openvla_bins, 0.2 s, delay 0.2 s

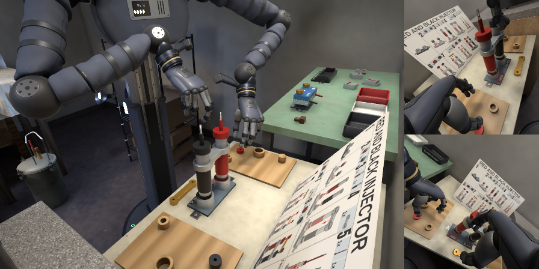R -17 -57 660, 6 88 48, 78 25 -57, 53, tips 15 13 124, 24 81 125, 6 81 125, -10 40 66, -22 39 59. L 124 14 774, -19 90 39, -28 -43 86, 52, tips 15 -13 124, 24 -80 126, 6 -80 126, -10 -40 66, -21 -39 60. Base. Camera 475, -6 -88 -47

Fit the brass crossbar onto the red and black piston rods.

119 162 128 128 127 128 142 128 128 128 128 128 128 128 128 128 128 128 128 128 128 128 130 128 137 130 138 120 139 128 128 128 128 128 128 128 128 128 128 128 128 128 128 128 128 128 128
